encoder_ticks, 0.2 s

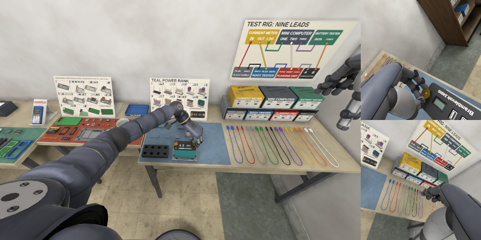R joints 113 53 -69 120 -93 102 -114, 445 -193 560, 0 0 -100, 100 0 0, 96, tips 15 -12 123, 21 106 124, 4 106 125, -13 107 122, -28 104 102. L joints 51 24 -56 60 96 -76 -83, 559 104 119, -2 -11 -99, 21 97 -11, 2, tips 9 -40 121, 25 -64 126, 6 -50 121, -10 -42 56, -22 -41 51. Torso joints 880. Base. Camera 127 27 740, 66 24 -71, 34 -94 0
3333,2647,1258,3418,993,3212,750,96,15,-12,123,21,106,124,4,106,125,-13,107,122,-28,104,102,2631,2326,1411,2729,3137,1184,1100,2,9,-40,121,25,-64,126,6,-50,121,-10,-42,56,-22,-41,51,880,0,0,2048

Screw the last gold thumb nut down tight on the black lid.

3334,2643,1258,3418,993,3214,753,96,15,-12,123,21,106,124,4,106,125,-13,107,122,-28,104,102,2638,2330,1394,2752,3109,1187,1129,0,14,-45,119,23,-58,124,6,-49,121,-10,-43,56,-21,-41,51,880,0,0,2047
